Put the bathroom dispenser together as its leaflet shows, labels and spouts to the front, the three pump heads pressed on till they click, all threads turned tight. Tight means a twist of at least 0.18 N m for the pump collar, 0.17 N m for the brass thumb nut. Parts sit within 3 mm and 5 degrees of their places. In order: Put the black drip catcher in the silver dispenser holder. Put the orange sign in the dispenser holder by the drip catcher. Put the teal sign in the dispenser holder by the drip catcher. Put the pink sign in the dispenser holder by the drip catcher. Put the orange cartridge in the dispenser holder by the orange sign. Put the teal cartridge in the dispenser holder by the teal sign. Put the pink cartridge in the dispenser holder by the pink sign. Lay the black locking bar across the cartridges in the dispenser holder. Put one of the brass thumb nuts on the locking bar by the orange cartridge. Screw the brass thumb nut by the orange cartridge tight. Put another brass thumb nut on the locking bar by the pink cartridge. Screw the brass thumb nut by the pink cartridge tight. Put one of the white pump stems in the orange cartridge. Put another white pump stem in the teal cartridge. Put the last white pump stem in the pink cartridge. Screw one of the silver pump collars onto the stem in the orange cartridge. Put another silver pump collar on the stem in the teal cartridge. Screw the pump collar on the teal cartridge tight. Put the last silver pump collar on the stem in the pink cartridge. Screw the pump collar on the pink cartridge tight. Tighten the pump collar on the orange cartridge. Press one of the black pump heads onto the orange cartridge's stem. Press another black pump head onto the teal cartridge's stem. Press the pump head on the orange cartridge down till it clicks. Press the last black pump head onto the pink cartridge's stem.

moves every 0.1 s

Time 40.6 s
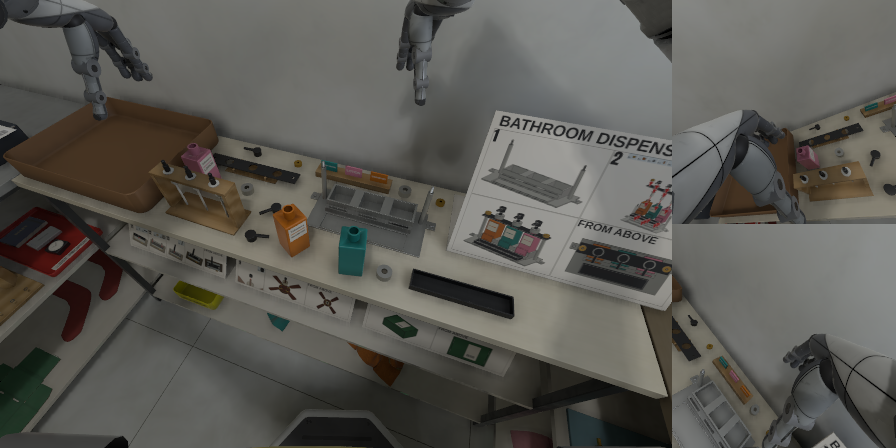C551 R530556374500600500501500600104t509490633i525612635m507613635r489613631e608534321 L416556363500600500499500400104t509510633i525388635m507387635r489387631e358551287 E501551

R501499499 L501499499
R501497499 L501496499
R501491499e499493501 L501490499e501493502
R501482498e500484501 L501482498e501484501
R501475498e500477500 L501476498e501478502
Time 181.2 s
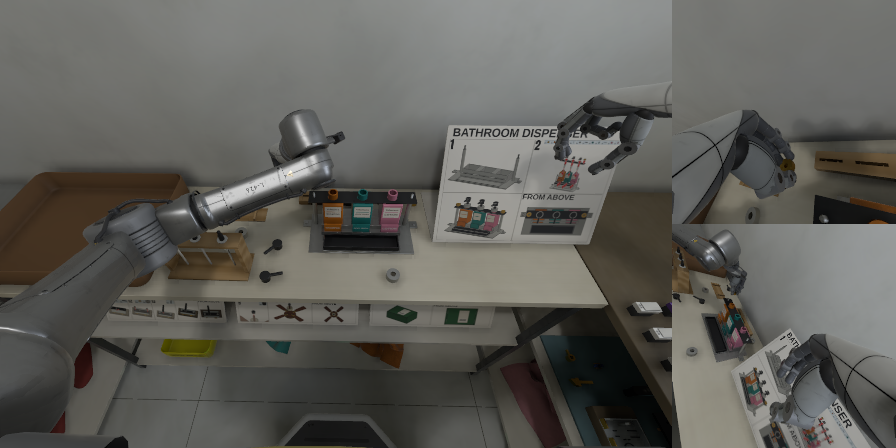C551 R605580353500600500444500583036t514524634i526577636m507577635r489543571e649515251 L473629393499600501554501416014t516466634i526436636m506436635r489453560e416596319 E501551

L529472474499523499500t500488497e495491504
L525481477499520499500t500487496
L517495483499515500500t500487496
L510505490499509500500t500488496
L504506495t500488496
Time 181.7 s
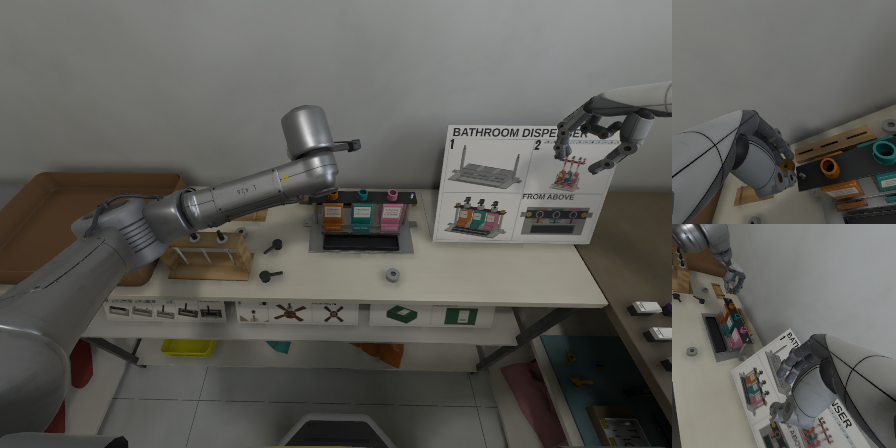C551 R605580353500600500444500583036t514524634i526577636m507577635r489543571e648515251 L484622384499600501525501403014t516466634i526436636m506436635r489453560e413594319 E501551

Lt500488496
Lt499488497
Lt499488497
L500499499t499488497
L500500499t499488496
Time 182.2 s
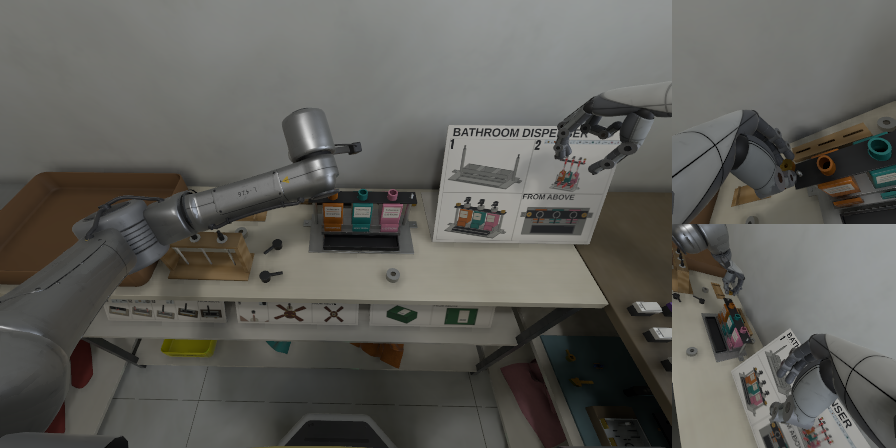C551 R605580353500600500444500583036t514524634i526577636m507577635r489543571e649515251 L485622383500600500525500403014t516466634i526436636m506436635r489453560e414594319 E501551

L500502499t499488496
L500504499t499488496
L499506499t499488497
L499507499t499488497
L499507499t499488497
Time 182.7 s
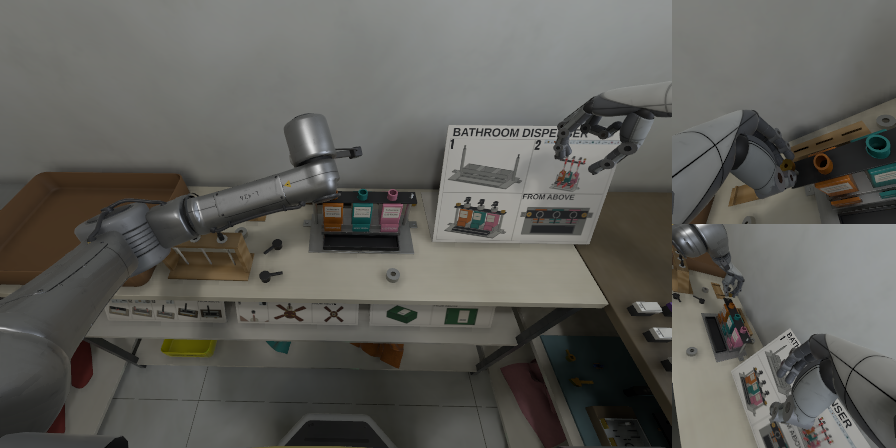C551 R605580353500600500444500583036t514524634i526577636m507577635r489543571e649515251 L485625383500600500525500403014t516466634i526436636m506436635r489453560e414596318 E501551

L499505499t499488496
L499503499500502500500t499488496
L499502499500508500500t499488496
L499501499500516499500t499488497
L498501498500524499500t499488497
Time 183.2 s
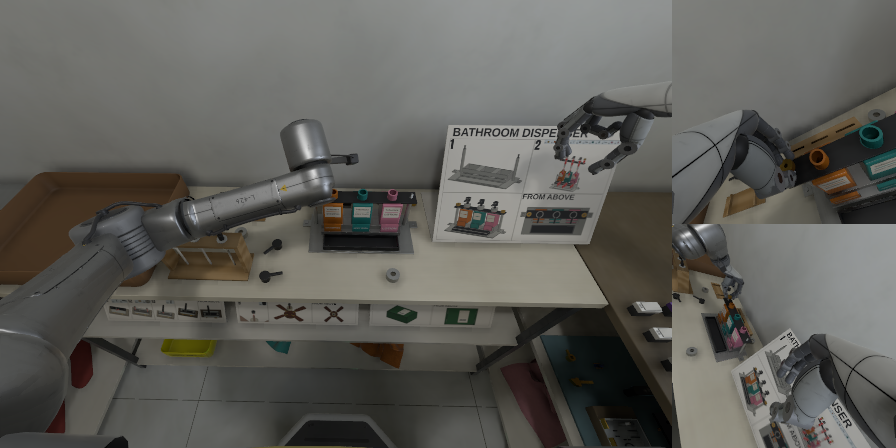C551 R605580353500600500444500583036t514524634i526577636m507577635r489543571e648515251 L485628383499600500513500401014t516466634i526436636m506436635r489453560e411596317 E501551

L498501498500529499500t498488497e473487496
L499501499500532499500t498488497
L499500499500532499500t498488496
L498500499500528499500t498488496
L498499499501523499500t498488496
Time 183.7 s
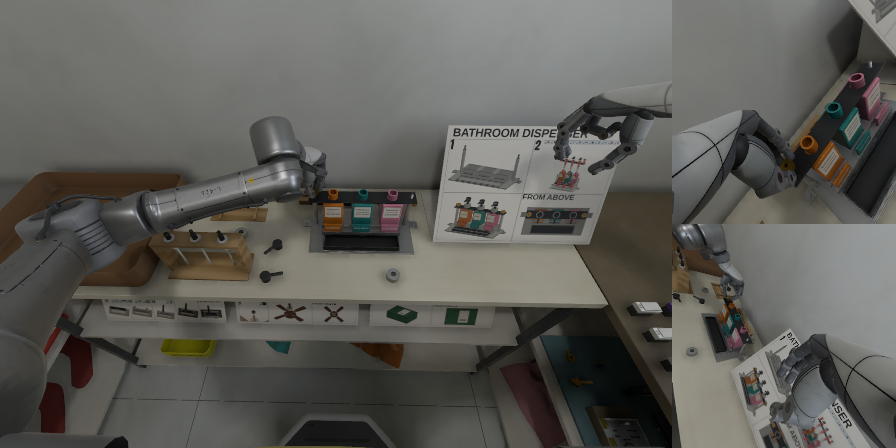C551 R605580353500600500444500583036t514524634i526577636m507577635r489543571e649515251 L485629383499600500459500409014t516466634i526437636m506436635r489453560e398589315 E501551

L499498499501513499500t498488497
L499498499t498488497
Lt498488497
Lt498488496
L499499499500502499500t498488496
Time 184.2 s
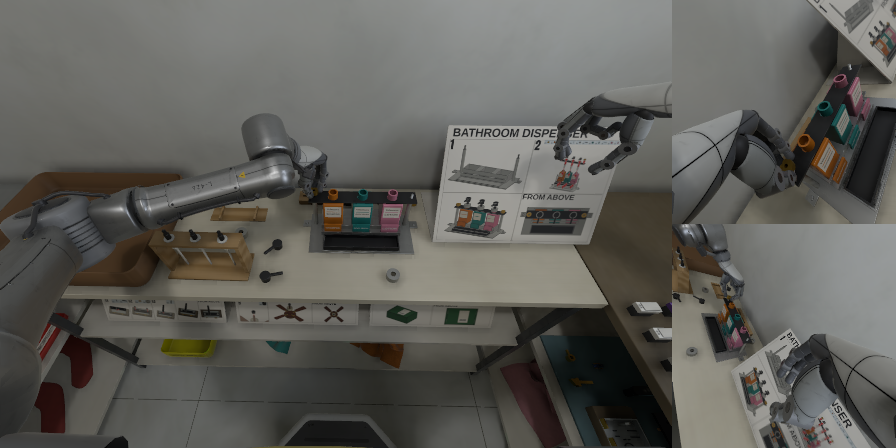C551 R605580353500600500444500583036t514524634i526577636m507577635r489543571e649515251 L485629383500600501449501414014t516466634i526437636m506436635r489453560e396588315 E501551

L499500499500509500500t498488496
L499500499500516500500t498488497i499507498
L499500499500519500500t498488497
L499500499500520500500t498488497
L499500499500521499500t498487497m500505498
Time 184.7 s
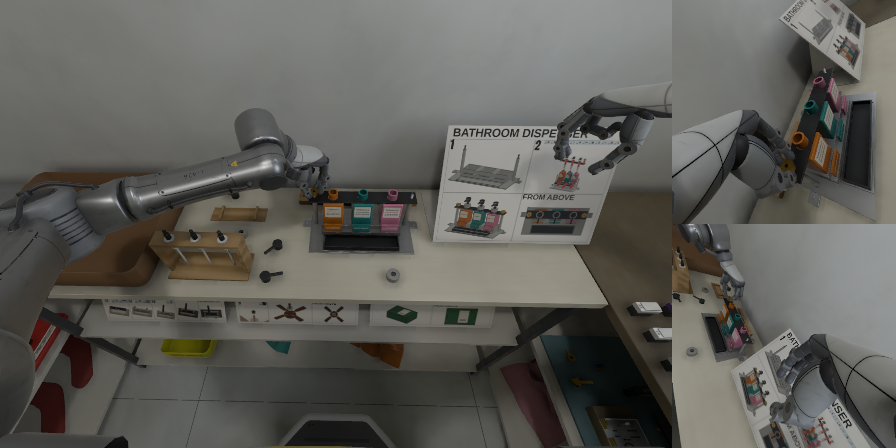C551 R605580353500600500444500583036t514524634i526577636m507577635r489543571e649515251 L485629383500600501430500428014t516467634i526437636m506436635r489453560e394583316 E501551

L499500499500522499500t498487497
L499499499500523500500t498486496
L499500499499525500500t498486496
L498501500499531500500t498487496
L499500500500535500500t497487496
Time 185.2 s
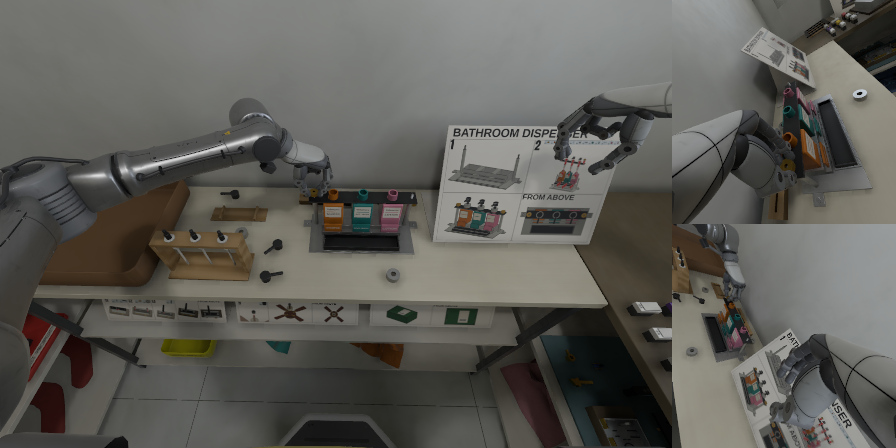C551 R605580353500600500444500583036t514524634i526577636m507577635r489543571e649515251 L485630383500600500404500471013t516466634i526437636m506436635r489453560e395574320 E501551

L499500499500524500500t497487496
Lt497487496
L499500499499502500500t497487496
Lt497487496
L499500499500500500500t497487496
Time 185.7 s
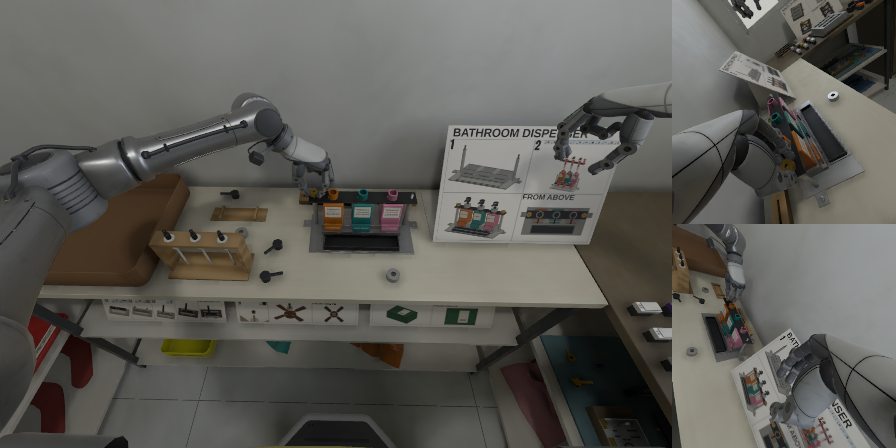C551 R605580353500600500444500583036t514524634i526577636m507577635r489543571e649515251 L485630383500600500400500493014t516466634i526437636m506436635r489453560e398573322 E501551

Lt498490497i498505498m500504498
L498499499500499500500t499497499i499502499m500501499
L497498499500497500500t500501500i500499500m500499500
L497498499500494500500
L498498499500489500500t500501500
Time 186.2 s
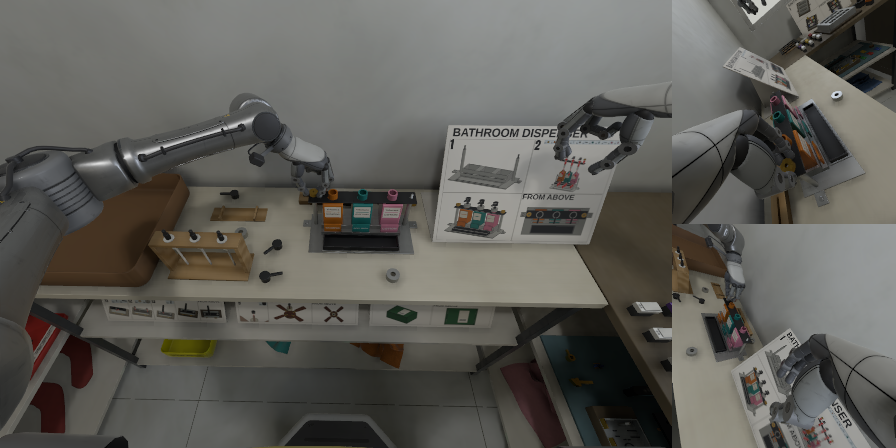C551 R605580353500600500444500583036t514524634i526577636m507577635r489543571e648515251 L485629383500600500401500486017t516467634i527435636m506434636r489453560e397573321 E501551

L498499499500476501500t500501500i500500499m500500499
L498499499501464500500t499503500i500498500m500498500
L498499499501459499500t499505500i499493499m500494499r500501503
L500499498501458499500t500503500i499493499m500493500r500501506
L501500498501457500500t500501500i499495499m500496500r500501506
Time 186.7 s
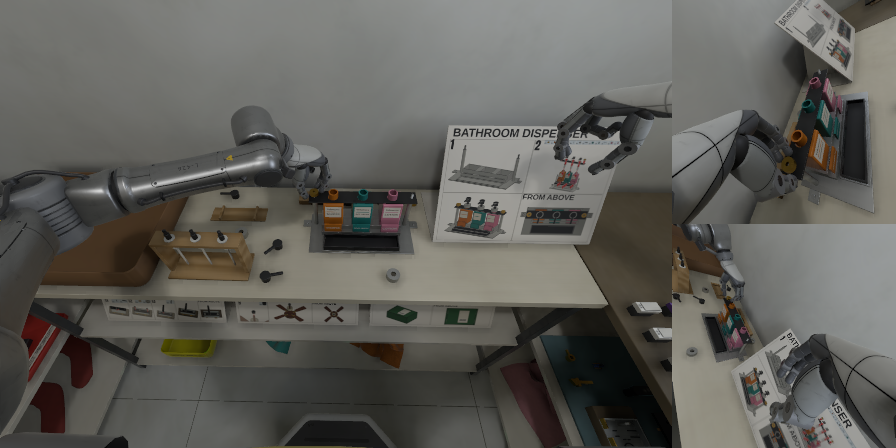C551 R605580353500600500444500583036t514524634i526577636m507577635r489543571e649515251 L485629383500600499426500432027t515472634i526428635m506428635r489454563e392579317 E501551

L501500498501457500500t500499500i500499500m500499500r500501506
L500500499501457500500i500502500m500501500r500502505
L500499499501458501500
L500499499500464501500r500501502
L499499497500472501500
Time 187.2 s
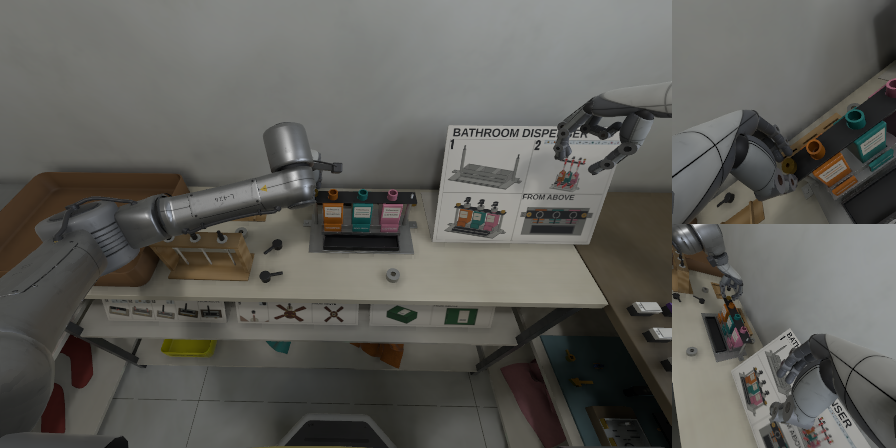C551 R605580353500600500444500583036t514524634i526577636m507577635r489543571e648515251 L485629383501600500498500400027t515471634i526429635m506428635r489457571e403592316 E501551

L490500489500484501500
L483501483
L495501487i499502500
L514500494i498507499
L526500498i499511499
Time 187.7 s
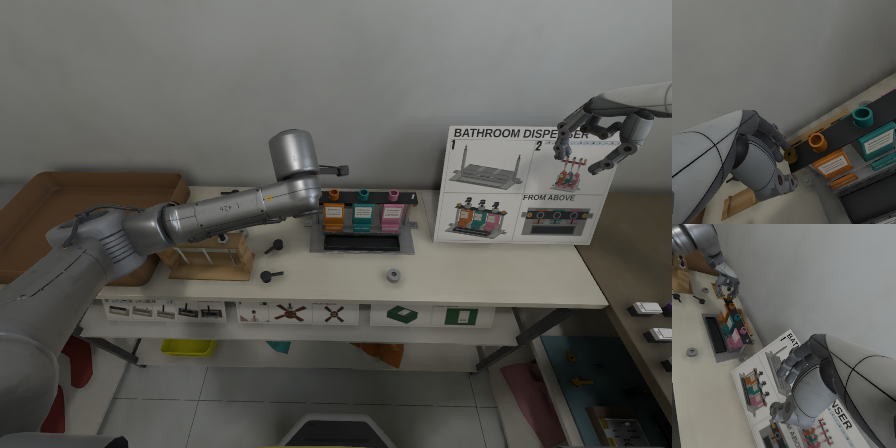C551 R605580353500600500444500583036t514524634i526577636m507577635r489543571e650515251 L485629379500600500508500400032t515471634i525419637m506427635r489457571e406595315 E501551

L527500500i500514498e523498511
L515500512i499513498m501504499e514493509
L497500524i500502499m501510498
L481498519i500497501m501506499
L473499503i501496501m500501500
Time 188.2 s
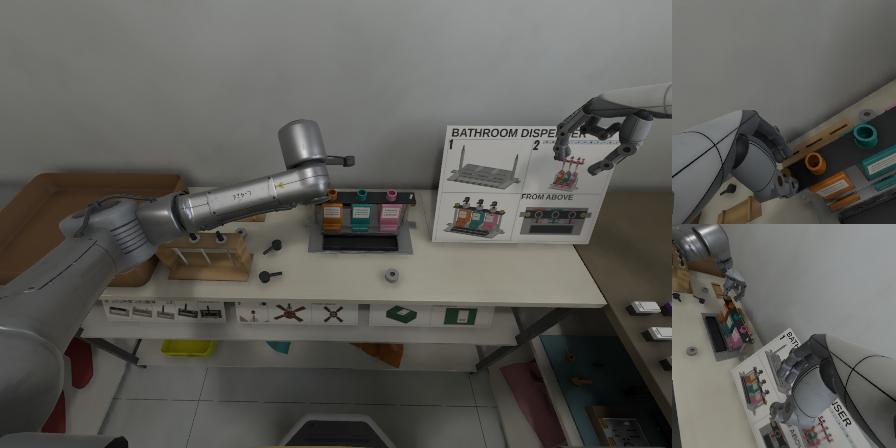C551 R605581353500600500444500583036t514524634i526577636m507577635r489543571e648515251 L486630386500600499507499400029t514475635i525431635m507429635r489457571e409593319 E501551

L474500485t501495499m500499500
L486500472t501492499i500499500
L504500478t500497500e499505497
L519499491e515501507
L528500498t500501500e524500511
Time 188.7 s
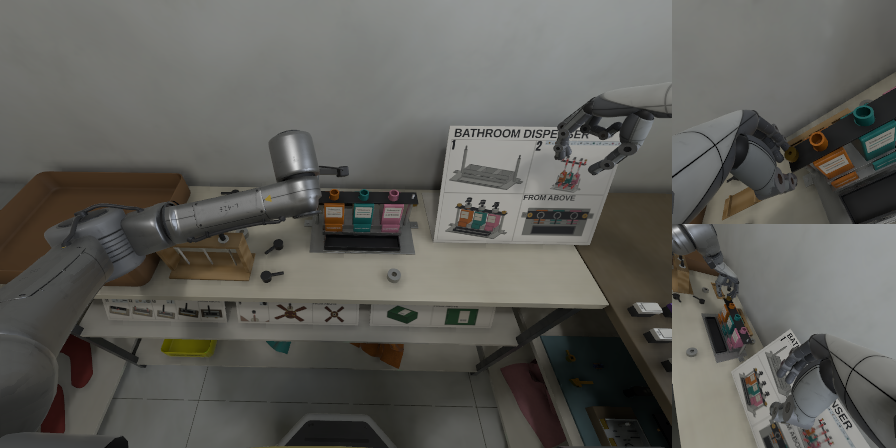C551 R605580353500600500444500583036t514524634i526577636m507577635r489543571e649515251 L485630379500600500508500400030t515470634i525418637m507428635r489457571e406595315 E501551

L529500501i501512498
L515499512i500512498
L497499523i500503499m501509498
L481498519i500498500m500505499
L473499504m500501500
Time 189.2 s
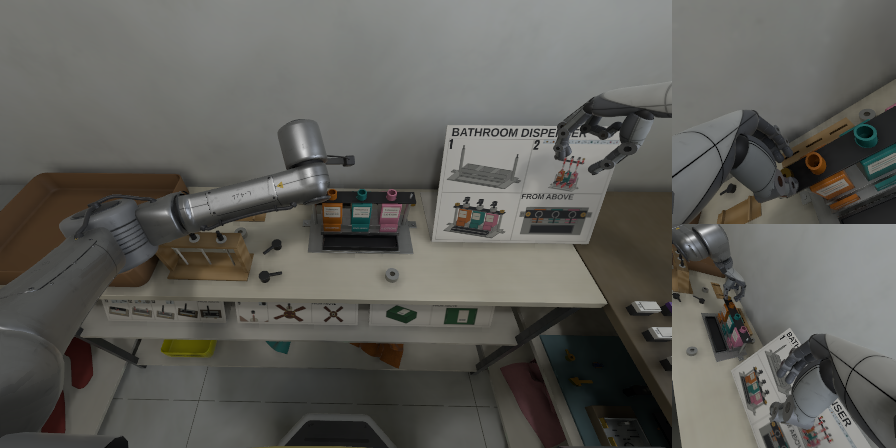C551 R605580353500600500444500583036t514524634i526577636m507577635r489543571e648515251 L486629386500600499507499400029t514475635i526430635m507429635r489457571e409593319 E501551

L474500485t501495499e477502489
L486500472t501492499m500499500e482504489
L504500478t500497500e500504497
L520499492e516503506
L529500498t500501500i500506499e525502510
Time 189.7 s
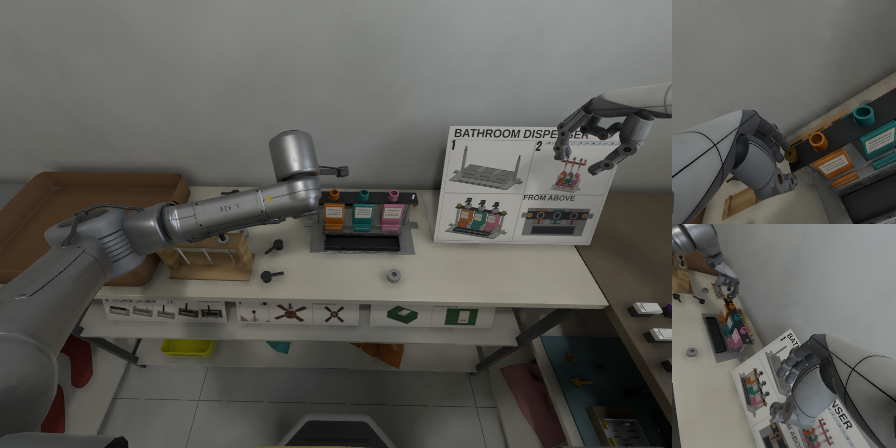C551 R605580353500600500444500583036t514524634i526577636m507577635r489543571e649515251 L485630379500600500508500400030t515470634i526419636m507428635r489457571e406595315 E501551

L530500498i500512499e524501510
L520499496i499511498
L508499496500501500500i500502500m501511498
Li500498500m500511497
Lm499511497
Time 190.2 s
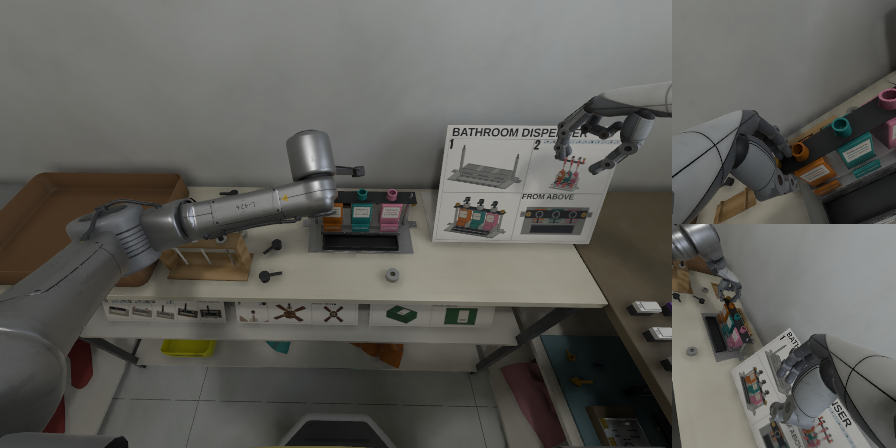C551 R605580353500600500444500583036t514524634i526577636m507577635r489543571e648515250 L490629379500600500507500400028t515471634i526430635m508423637r489457571e411595318 E501551

Li500498500m499510496
L496500507m499511496
L491499521m499511496
L482498524
L474499512m499502499
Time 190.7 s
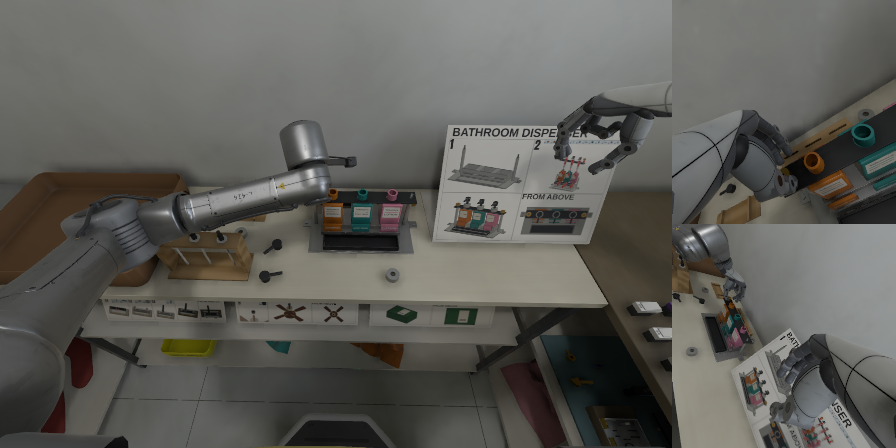C551 R605580353500600500444500583036t514524634i526577636m507577635r489543571e648515251 L486630386500600500507500400028t514476635i526428635m507435633r489457571e410593319 E501551

L473500494m500495502
L479500477t501492499m500494502
L496500474m500495502e491504493
L513499485t500499500
L524499496i500504500
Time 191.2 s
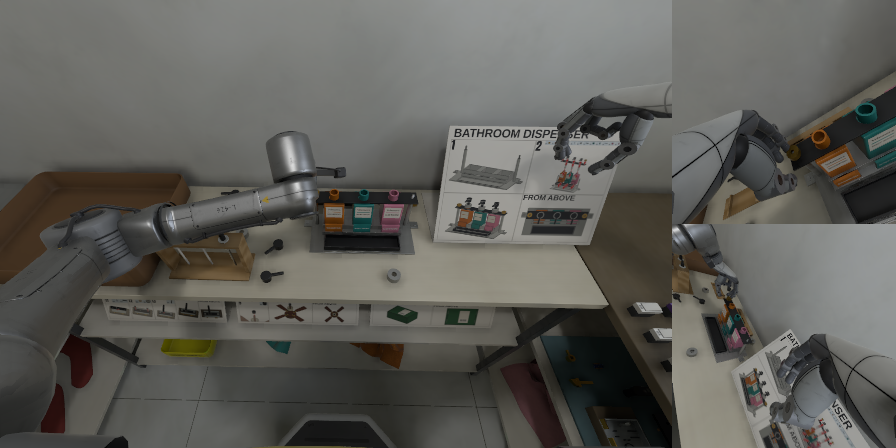C551 R605580353500600500444500583036t514524634i526577636m507577635r489543571e649515251 L482630379500600501508501400029t515470634i525421636m507429635r489457571e405595315 E501551

L531500499i501509499
L522499506i500513498
L507499519
L488499523i499500500m501508498
L475499513m500502499e484493498
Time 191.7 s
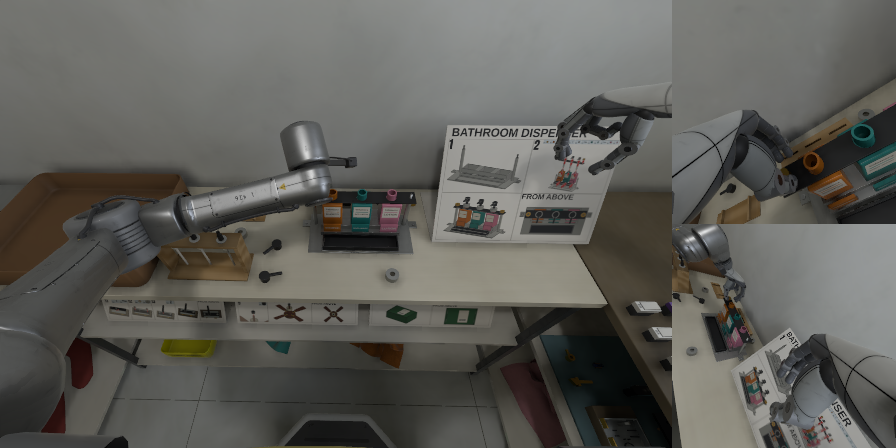C551 R605580353500600500444500583036t514524634i526577636m507577635r489543571e648515251 L486630386500600500507500400029t514475635i525430635m507429635r489457571e410594319 E501551

L473500494i500498501
L478500477t501492499m500499500
L495500474m500499501
L513499485t500499500
L525499495i500503499
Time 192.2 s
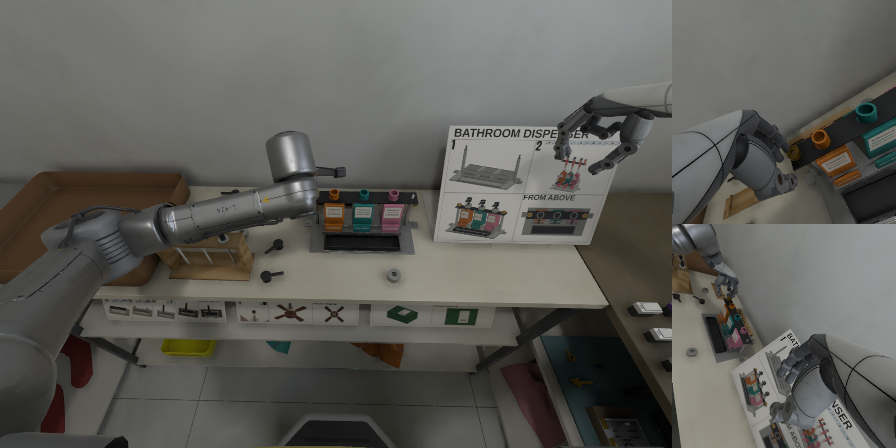C551 R605580353500600500444500583036t514524634i526577636m507577635r489543571e649515251 L483630379500600501508501400031t515470634i525419637m507428636r489457571e405595315 E501551

L531500498i500509498
L521500506i500513497e519496510
L507500520i499508498m501509498e510491509
L488498523i500501500m501509497
L475498512i500497501m500502499
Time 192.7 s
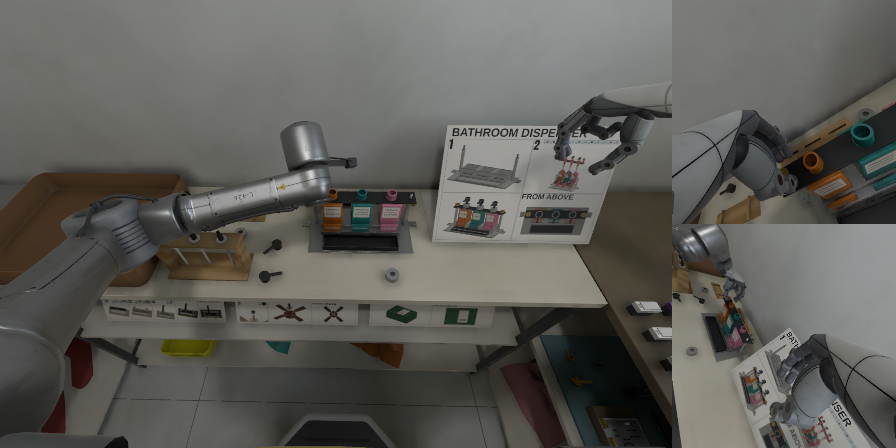C551 R605580353500600500444500583036t514524634i526577636m507577635r489543571e648515251 L486630386500600500507500400029t514475635i525431635m507430635r489457571e410593319 E501551

L473500494
L479500477t501492499m500499501
L495500474
L513499486t500499500m500499500
L525500496i500504499e521500510
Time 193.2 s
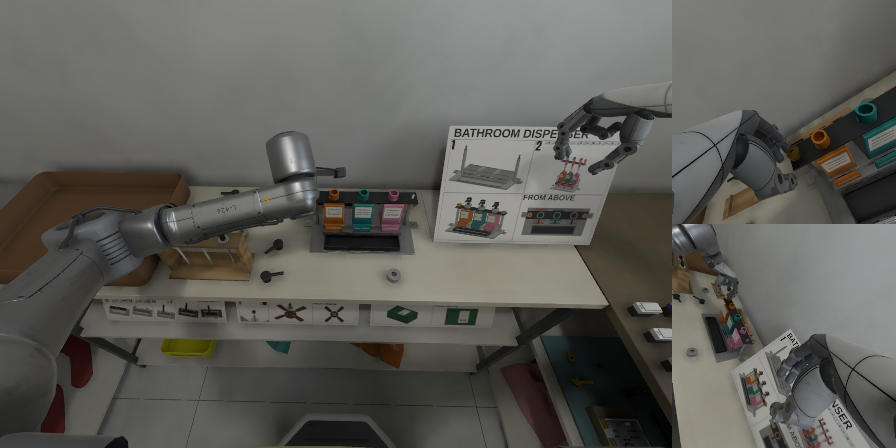C551 R605580353500600500444500583036t514524634i526577636m507577635r489543571e649515251 L483630379500600501508501400030t515470634i525419637m507429635r489457571e405595315 E501551

L531500498i501509499e525499511
L521499506i500513498e520498509
L506499520m501509498e511494508
L488499523i499500500m501509498e498492504
L475499512m500502500e485494497
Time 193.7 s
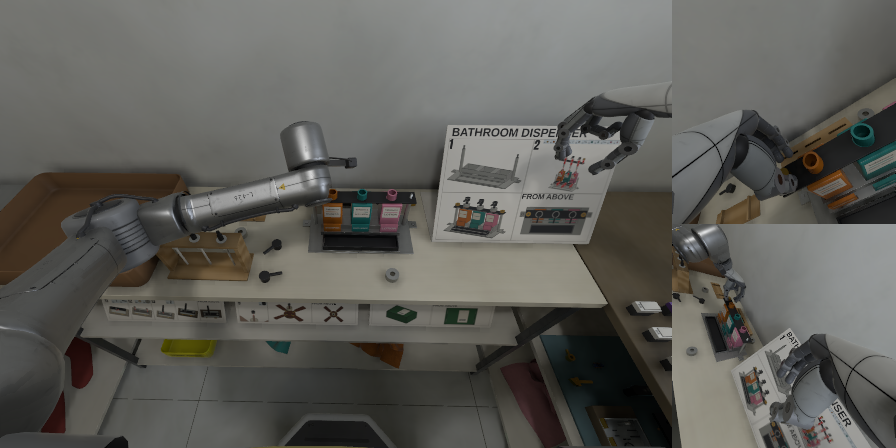C551 R605580353500600500444500583036t514524634i526577636m507577635r489543571e648515251 L486630386500600500507500400029t514475635i525430635m507430635r489457571e410593319 E501551

L473500494i500497500
L479500477
L496500474t501496499m500499500
L513499486
L519499495i500504500
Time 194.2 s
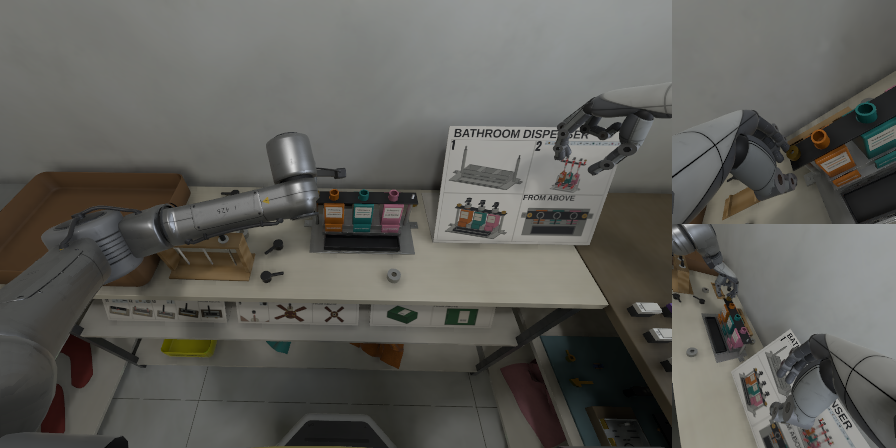C551 R605580353500600500444500583036t514524634i526577636m507577635r489543571e649515251 L482630379500600501508501400029t515470634i525421636m507429635r489457571e405595315 E501551

Lt500501500i501509499
L506499497i500513498
Li499514498
Li498515497
L503500496i497516497m501504499
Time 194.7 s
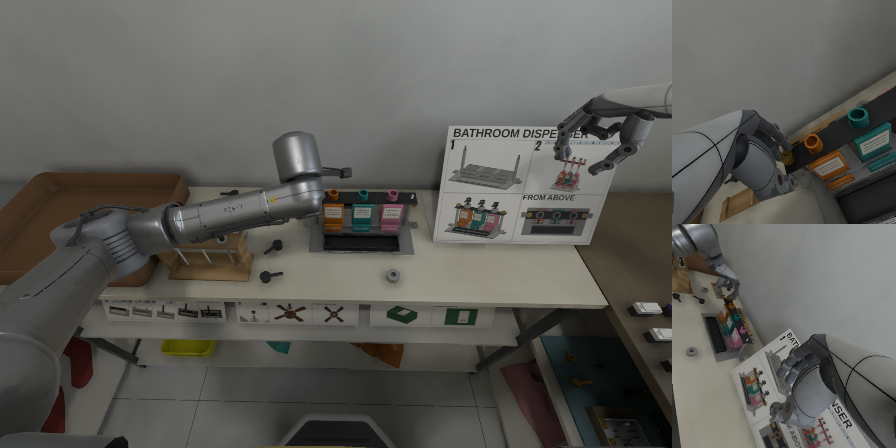C551 R605580353500600500444500583036t514524634i526577636m507577635r489543571e649515250 L485630379500600501508501400031t515470634i528421637m506425636r489457571e407595315 E501551

L512500497i497517496m501505499
L520499499i497518496
L514499510i497516496m501509498e515495509
L498500523i499500500m500513496e505490508
L482499520i501492502m500508497
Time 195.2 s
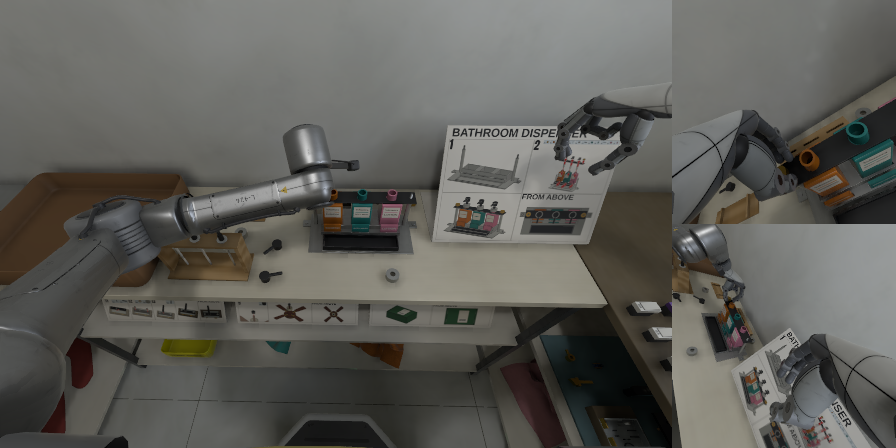C551 R605580353500600500444500583036t514524634i526577636m507577635r489543571e648515251 L488631384499600500507500400020t515471634i524439633m507431635r489457571e411594319 E501551

L473499506i501490502m500499500
L474499487t501496500i501493502m500496502
L485499473t501492499
L504500477t501497500
L519500491t500499500
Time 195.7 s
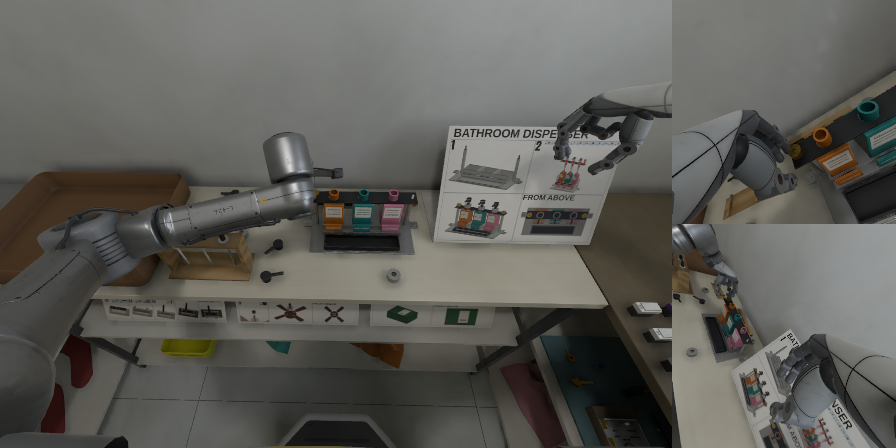C551 R605580353500600500444500583036t514524634i526577636m507577635r489543571e649515251 L481630379500600501507501400028t515470634i525423637m507429636r489457571e404595314 E501551

L528500498i500506499e523499511
L530500500t500501500i501511498
L517499511i500512498m500503499
L499500523i500504499m500510497
L482498520i500499500m500506498
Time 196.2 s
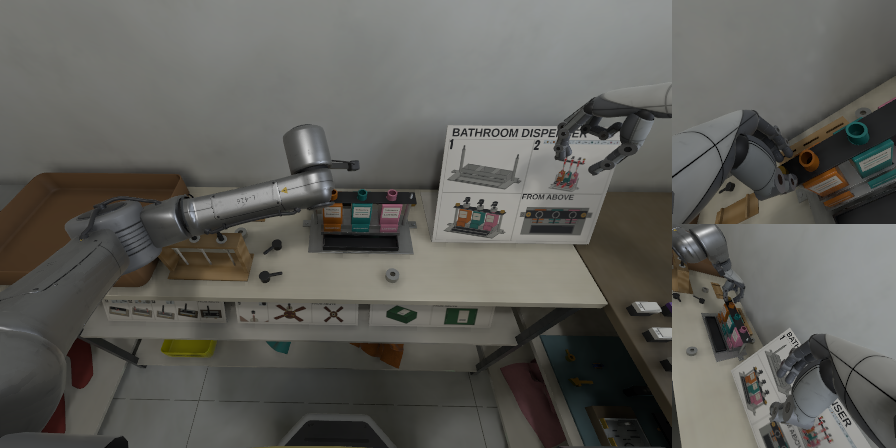C551 R605580353500600500444500583036t514524634i526577636m507577635r489543571e648515251 L487631386499600500507500400025t515471634i526431635m507429635r489457571e411594319 E501551

L473499506m500501499
L474500487t501496499m500499500e477500490
L484499473t501492499
L503499477i500499500
L519499491t500499500
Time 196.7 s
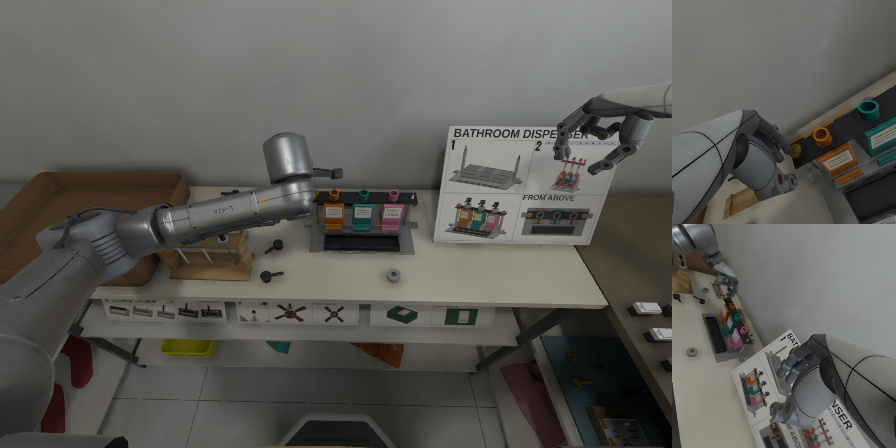C551 R605580353500600500444500583036t514524634i526577636m507577635r489543571e650515251 L482631379500600501508501400028t515470634i525423636m507429635r489457571e404595314 E501551

L529500498i500505499
L532500500t500501500i501510499
L518499512i500513498
L506498523i499510498e508491509
L486499520i500501500m501506499e492491503
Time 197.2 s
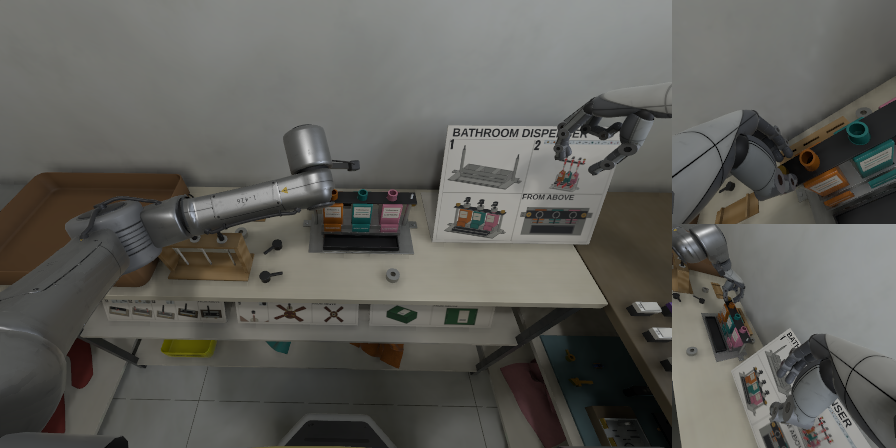C551 R605580353500600500444500583036t514524634i526577636m507577635r489543571e648515251 L487630386499600500507500400026t515472634i525432635m507428635r489457571e411594319 E501551

L474499506i500497501m500501500e481495495
L473499487
L482499473t501491499
L503500477t501497500
L519499491t500499500
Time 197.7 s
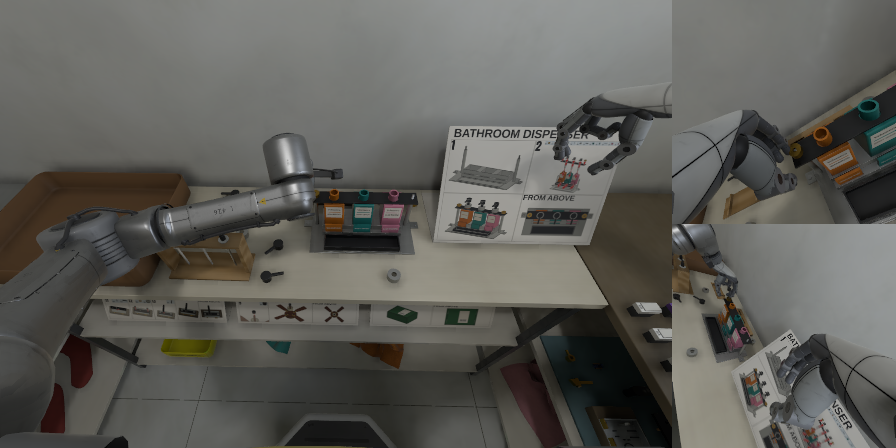C551 R605580353500600500444500583036t514524634i526577636m507577635r489543571e650515251 L482631379500600501508501400027t515470634i524424636m507429635r489457571e404595314 E501551

L529499499t500501500
L534499501i503506499
L520499512i501513498e517494511
L503499523i500507498
L483499519i500501500m501505499
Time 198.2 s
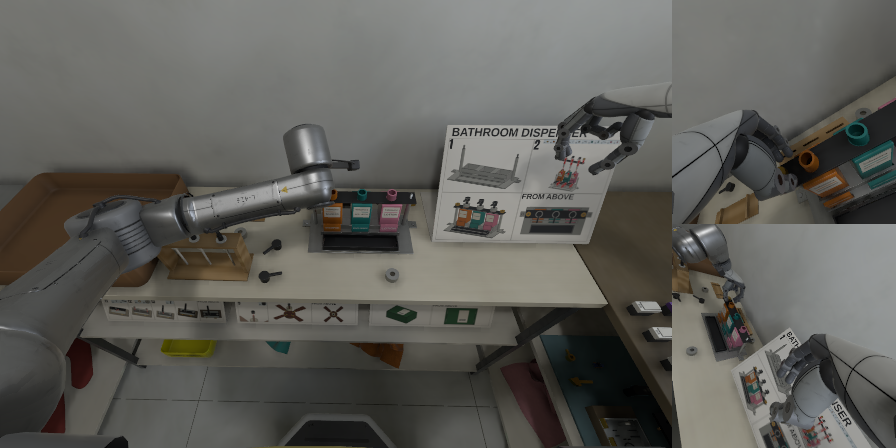C551 R605580353500600500444500583036t514524634i526577636m507577635r489543571e648515251 L487630386499600500507500400026t515471634i526431635m507428635r489457571e410594319 E501551

L474499506i500498500m500501500
L482500495
L500500489t501492499
L508500490t501495499
Lt500499500
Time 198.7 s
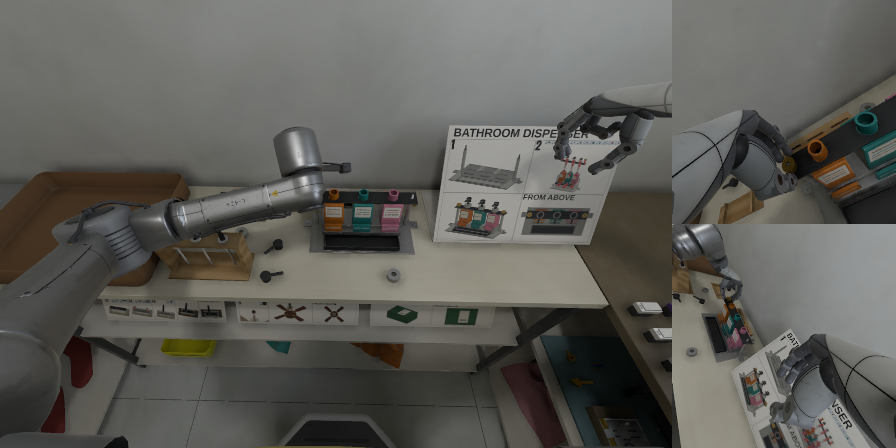C551 R605580353500600500444500583036t514524634i526577636m507577635r489543571e649515251 L485631383500600500507500400025t515469634i526429635m506429635r489457571e408595317 E501551

hold
hold
Lt500499500m500501500
Lt501496500i500504500m500505500
Lt501495500i500507500
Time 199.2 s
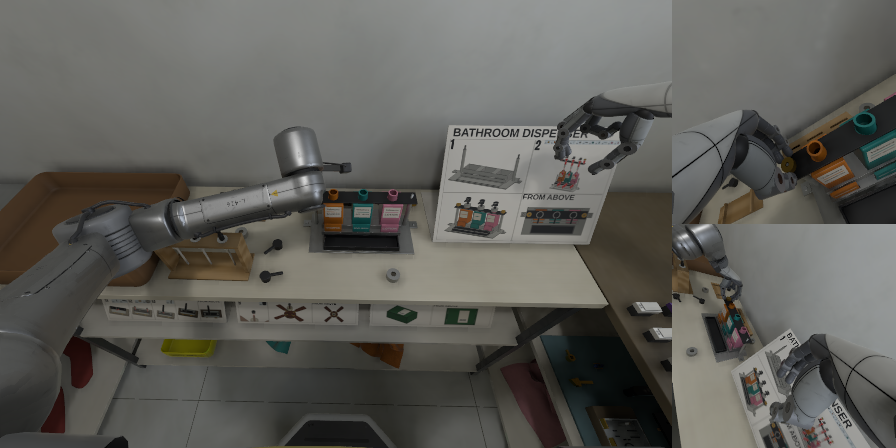C551 R605580353500600500444500583036t514524634i526577636m507577635r489543571e649515251 L485631383500600500507500400021t516468634i526431635m506432635r489457571e408594317 E501551

Lt501496500i500509500m500505500
Lt500501500i500504500m500505500
Lt501488496i499504498m500505497r500500499
Lt503473490i497510495m500511494r500500497
Lt504466486i497514494m499514492
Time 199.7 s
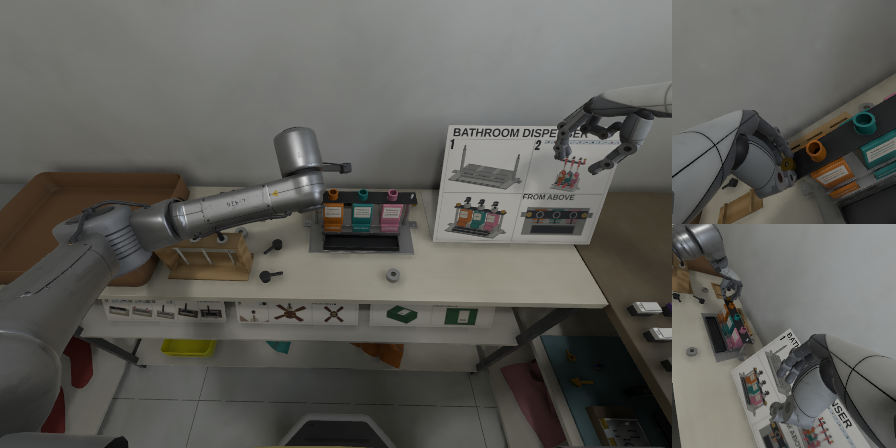C551 R605580353500600500444500583036t514524634i526577636m507577635r489543571e649515251 L485631383500600500507500400014t516465634i525434635m507435635r489457569e408594317 E501551

Lt503474490i498512496m499511495r500500497
Lt503471488i498514495m499513494r500500497
Lt503468486i497516494m500513494r500500497
Lt504465483i497519492m500513493r500500497
Lt504465484r500499497
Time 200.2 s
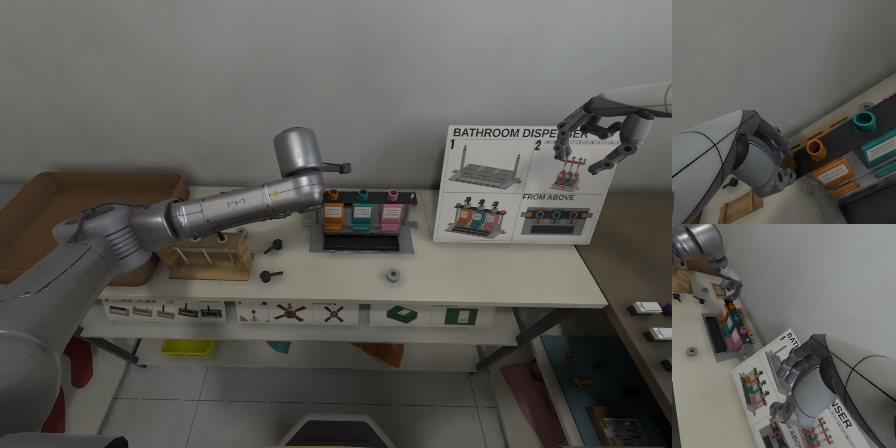C551 R605580353500600500444500583036t514524634i526577636m507577635r489543571e649515251 L485631383500600500507500400011t516464633i527434635m506439633r489456565e408595317 E501551

L501498500500502500500t504465483m500512494r500499497
L502498500500519500500t503466484m500510496r500499497e485489499
L502499499500540500500t503466484i495518493m500509496r500499498
L502499498500551499500t503468485m500507496
L503499497500554498500t503469486i496518493m501505497r500498499
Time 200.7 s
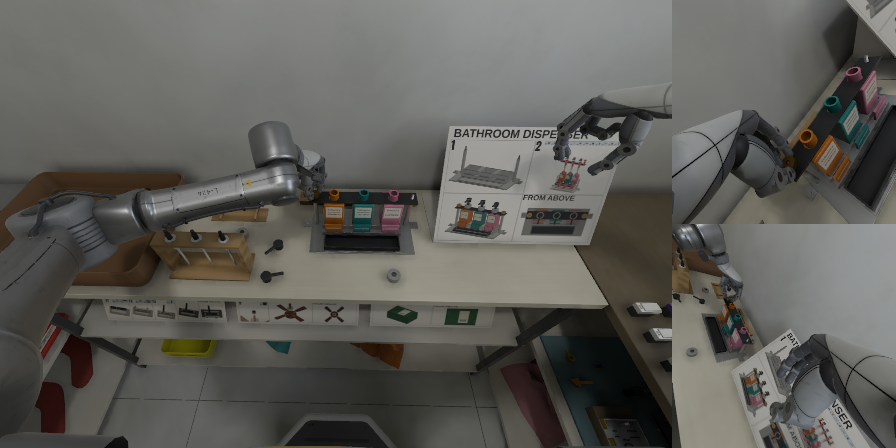C551 R605580353500600500444500583036t514524634i526577636m507577635r489543571e649515251 L485631383499600500452500413009t517462633i525432635m505442632r489455561e398588315 E501551

L503499496499554499500t502471487m501503498
L503499495499554499500t502471487i497521492m501502499
L504500494499553499500t502471487i496527490m500503499
L503499494499550499500t501473488i497522493m500501500
L504499493499535499500t501473488i498523492m501499501
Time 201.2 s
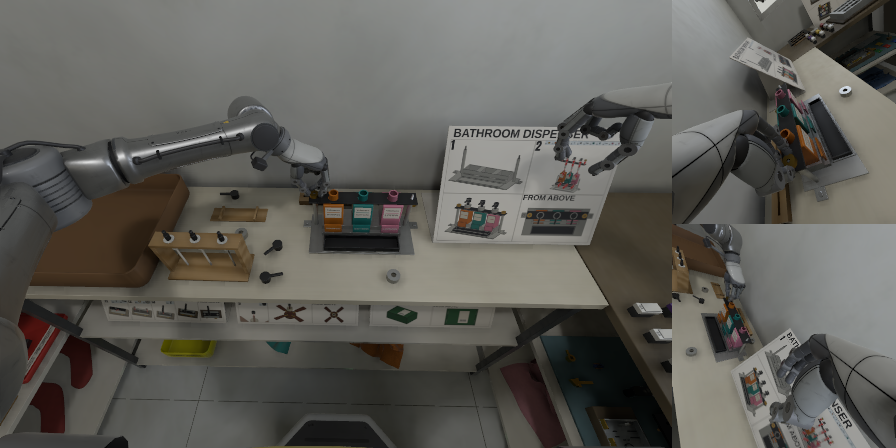C551 R605581353500600499444500583036t514524634i526577636m507577635r489543571e649515250 L484631383499600501402500479006t517460632i525429636m506447630r489453560e395570320 E501551

L504499492499516499500t501474489i497526491m501495503
Lt503474489i497521493m500501499
Lt502475490i496520494m501500500
Lt502480492i498517495m500499500
L503499493t501491497i499507498m500500501
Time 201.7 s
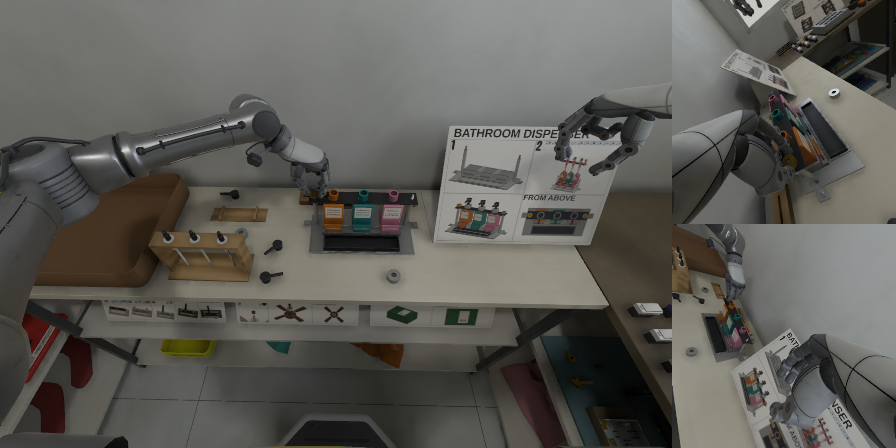C551 R605580352500600500444500583036t514524634i526577636m507577635r489543571e649515249 L484631383500600500400500492006t517461633i527429637m506449629r489453560e397570321 E501551

L503499494t500500499i499500500m500499500
L502499495t500501500i499499500
L502499495i499499500m500498501
Li500499500m500497501
L502498495t500501499i500497499m500495501
L501497495t499505499i500494499m500486503r500501502
